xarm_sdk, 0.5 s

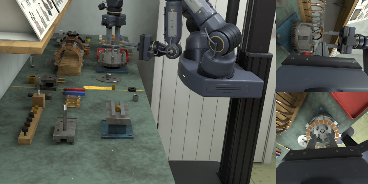R 508 -8 131, 0 0 -100, -72 -70 0, 40. L 453 15 123, 92 -40 0, 0 -1 100, 2. Base. Camera 607 1759 507, -12 -94 -33, -99 11 7
right.set_servo_cartesian([508.4, -7.7, 131.1, -180.0, -0.1, -45.7])
right.set_gripper_position(308)
left.set_servo_cartesian([453.5, 14.8, 122.8, 90.2, -0.4, 66.7])
left.set_gripper_position(17)
base.move(0.0, 0.0, 0.0)

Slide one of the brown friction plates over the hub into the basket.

right.set_servo_cartesian([506.7, -9.1, 132.2, -180.0, -0.1, -45.7])
right.set_gripper_position(540)
left.set_servo_cartesian([453.6, 14.8, 122.8, 90.2, -0.4, 66.6])
left.set_gripper_position(0)
base.move(0.0, 0.2, 0.0)
